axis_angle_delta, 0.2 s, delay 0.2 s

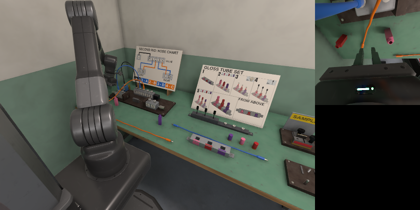R 457 421 93, -26 18 -95, -12 -98 -15, 22. Base. Camera -140 -344 562, 72 43 -54, 50 -87 -2

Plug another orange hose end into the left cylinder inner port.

position: 0.0 2.5 -2.8; rotation: -0.53 -0.10 -0.84 17.5
base: 0.0 0.0 0.0
